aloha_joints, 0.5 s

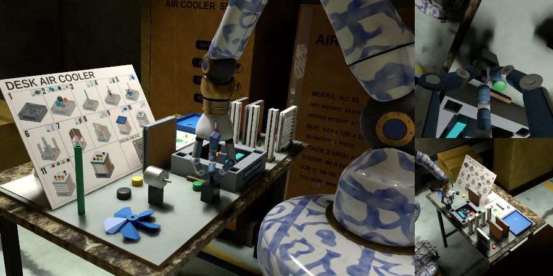R joints 5 28 -14 121 12 33 -28, 428 -113 83, -1 0 -100, 100 0 -1, 20, tips 0 -20 147, 15 8 147, -16 9 147. Torso joints 538. Base. Camera 45 583 437, 47 -82 -32, -85 -52 6
[0.095, 0.484, -0.239, 2.117, 0.207, 0.570, -0.484, 0.14, 0.000, -0.020, 0.147, 0.015, 0.008, 0.147, -0.016, 0.009, 0.147, 0.538, 0.000, 0.000, 0.000]

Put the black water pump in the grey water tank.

[0.101, 0.502, -0.230, 2.121, 0.213, 0.544, -0.492, 0.00, 0.000, -0.008, 0.147, 0.005, 0.003, 0.147, -0.007, 0.004, 0.147, 0.538, 0.000, 0.000, 0.000]
